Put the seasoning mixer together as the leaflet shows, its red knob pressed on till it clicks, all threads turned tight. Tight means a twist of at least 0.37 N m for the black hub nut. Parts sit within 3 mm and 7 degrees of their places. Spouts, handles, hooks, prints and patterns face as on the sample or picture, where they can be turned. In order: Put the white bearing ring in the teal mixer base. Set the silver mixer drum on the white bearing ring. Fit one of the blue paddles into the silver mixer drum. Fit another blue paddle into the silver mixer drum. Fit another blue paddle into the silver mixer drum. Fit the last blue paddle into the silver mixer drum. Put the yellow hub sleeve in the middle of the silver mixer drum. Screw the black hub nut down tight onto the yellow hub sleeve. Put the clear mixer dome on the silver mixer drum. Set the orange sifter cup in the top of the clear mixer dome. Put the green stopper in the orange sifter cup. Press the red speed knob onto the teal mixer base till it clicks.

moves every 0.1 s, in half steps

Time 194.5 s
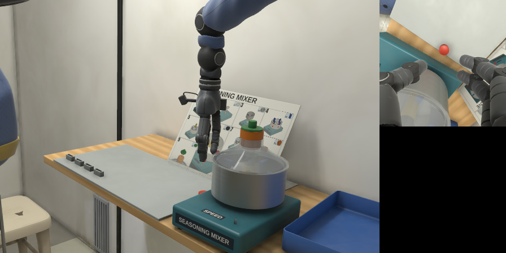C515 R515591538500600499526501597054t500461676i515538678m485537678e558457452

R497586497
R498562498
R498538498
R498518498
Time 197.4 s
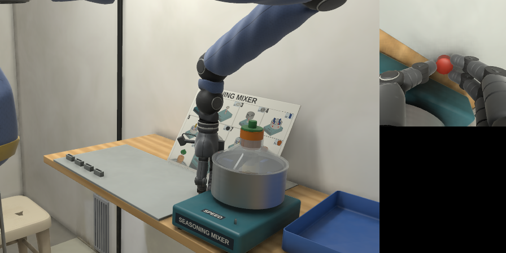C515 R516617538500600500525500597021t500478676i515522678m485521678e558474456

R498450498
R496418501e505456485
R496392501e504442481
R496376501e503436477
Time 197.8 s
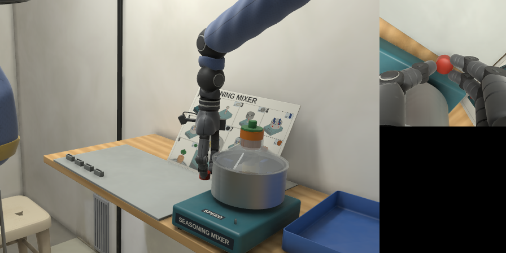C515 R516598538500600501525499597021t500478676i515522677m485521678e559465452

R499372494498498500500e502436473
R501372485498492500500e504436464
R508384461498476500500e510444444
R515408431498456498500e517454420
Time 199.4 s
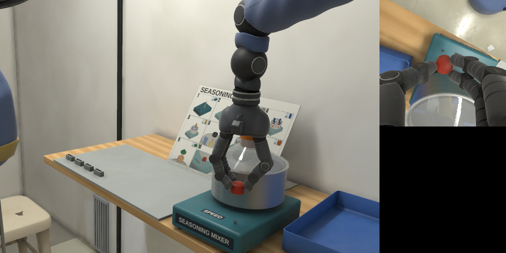C515 R531587474501600501408500539021t500478676i515522677m485521678e568463380

R497584497
R496552499e503536503
R498526498
hold
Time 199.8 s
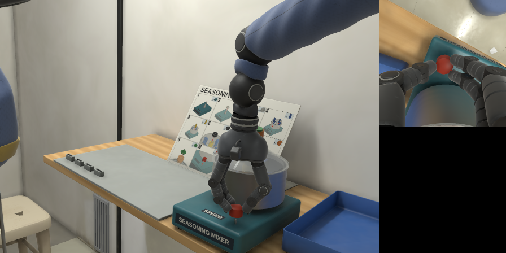C515 R532598474501600501408500539021t500478676i515522677m485521678e569469383

R496498499
hold
hold
hold
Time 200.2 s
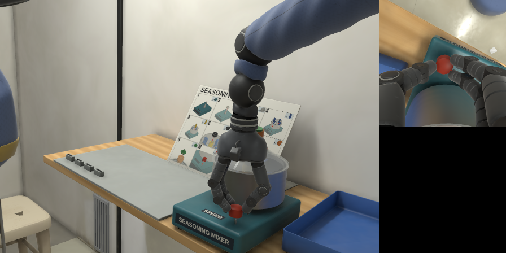C515 R531598474501600501408500539021t500478676i515522677m485521678e569469383

R498498498502500500500
R498500498502500498500
R498504498501500494500e500518502
R496508501501500494500e502522498
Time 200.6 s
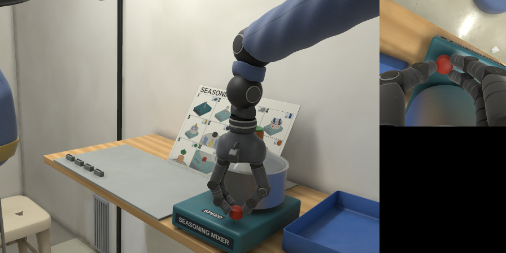C515 R531600474503600501408502539021t500478676i515522677m485521678e569470383

R496508501e500518500
R498506500e500510498
R498508498
R498508498
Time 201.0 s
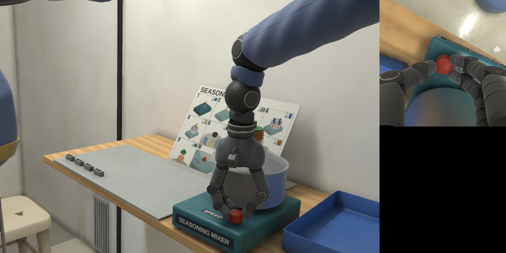C515 R531602474504600502408503539021t500478676i515522677m485521678e569473384

R498508498
R496508501
R496508501
hold
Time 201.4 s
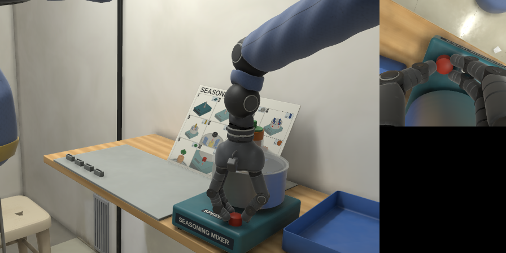C515 R531604474504600502408503539021t500478676i515522677m485521678e570474384

R498496498
hold
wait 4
Rt500516494i500488496m500487495
R498502500t500525489i500481493m500480492
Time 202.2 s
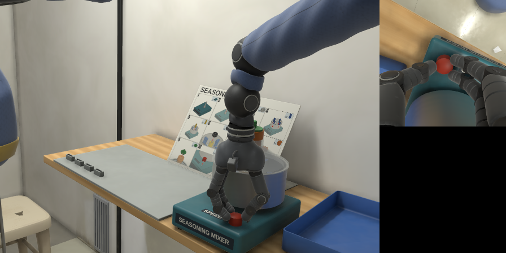C515 R531604474504600502408503539021t500478676i515522677m485520677e569474384

R498504500t500527487i500479492m500479491
R496508499t500527487i500478492m500479491
R496512499
R498516498
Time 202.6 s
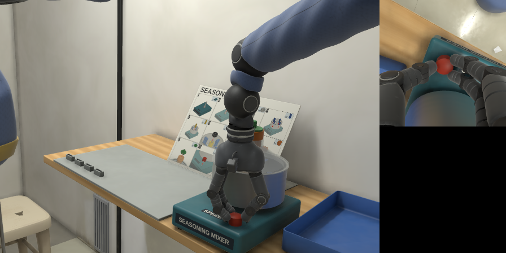C515 R531604474504600502408503539020t500479675i515521677m485520677e570474384

R498520498t500527487m500480492
R498524498
R498526498
R498526498
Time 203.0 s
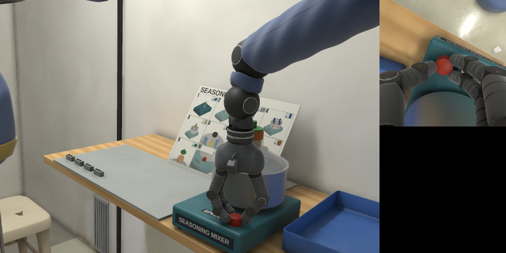C515 R531605474504600502408503539020t500478675i515521676m485519676e570474385

R498528498
hold
hold
R498506498t500522492i500484495m500485495
R498488498t500507498i500494499m500495499
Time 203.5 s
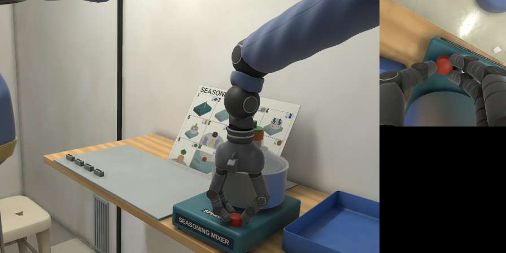C515 R531605474504600502408503539020t500478675i515521677m485519676e569474384

R498488500t500499500i500500499m500500499
Rt500497499i500501499m500501499
Rt500496500i500502499m500502499
Rt500496500i500503500m500503500
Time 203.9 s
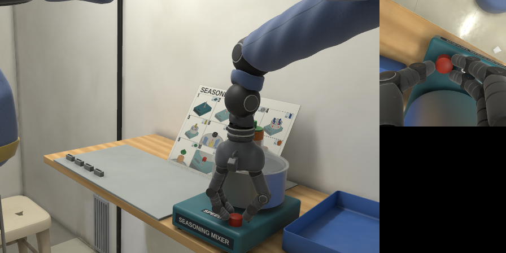C515 R531604474504600502408503539026t500475675i515524677m485522676e569474384

Rt500493501i500508500m500510501
R498496498t500493501i500508501
Rt500494501
R498496498t500496501m500504501
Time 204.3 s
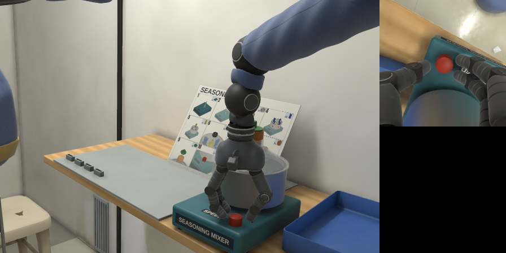C515 R532603474504600502408503539042t500467676i515532678m485531677e569474383

R496486499
R496472499
R494448493i500501500
R492424483e494480462
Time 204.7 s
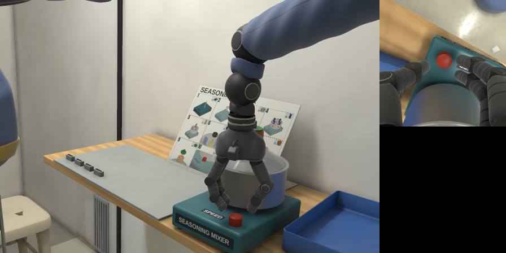C515 R531595473504600502408503539044t500466676i515532678m485533678e569473381

R489402472498500502500e490478447
R486394466497500505500e489482441
R486404464
R487418470497500503500
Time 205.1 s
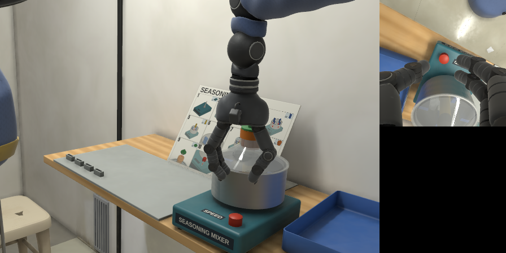C515 R529576467502600502408501539045t500466676i515533678m485533678e567469369

R491444479497500503500
R495468487497502503500e494490483
R494484493
R495492497498500500500
